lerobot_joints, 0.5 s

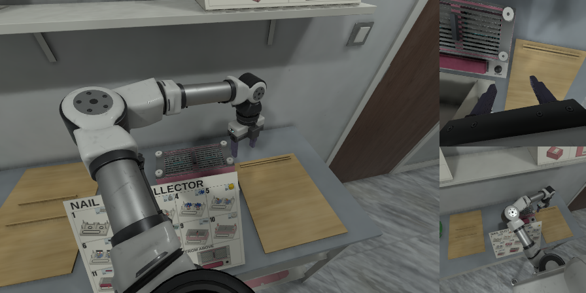R joints -28 109 96 101 72 81 85, 703 -200 198, -1 0 -100, 40 -92 -1, 70. Torso joints 678. Base. Camera 250 -17 673, 70 -15 -70, -21 -98 0
{"j1.pos": -27.5, "j2.pos": 109.2, "j3.pos": 96.5, "j4.pos": 101.5, "j5.pos": 71.8, "j6.pos": 80.6, "j7.pos": 85.3, "grip.pos": 64, "t1.pos": 677.5, "forward.pos": 0.0, "left.pos": 0.0, "turn_left.pos": 0.0}

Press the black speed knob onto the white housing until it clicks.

{"done": true}
